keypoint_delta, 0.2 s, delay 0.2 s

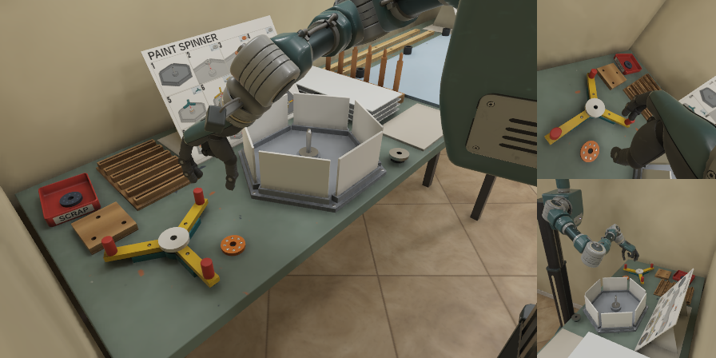R -114 378 511, 0 100 -1, -90 0 43, 54, tips 15 12 124, 24 81 125, 7 81 125, -10 40 66, -21 39 60. Base. Camera 529, -3 60 80, 100 5 0

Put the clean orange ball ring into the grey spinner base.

R496501501497500502505501498t500500500i500500500m500500500r500500500l500500500 B488504479
